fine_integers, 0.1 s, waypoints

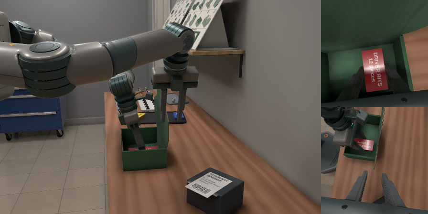R 713 27 1016, -11 31 -94, 95 32 0, 40. L 591 148 843, 26 9 -96, 32 -95 0, 58. Base. Camera 832 -852 1298, -16 95 -27, 99 17 -1
71330,2685,101596,-16672,-23159,-2764,4000,59089,14803,84331,-30280,-4938,-4216,5757,0,0,0

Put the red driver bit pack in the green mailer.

71261,2672,101664,-16784,-23114,-2795,4000,59065,14848,82104,-30291,-4924,-4288,5494,0,-2,1
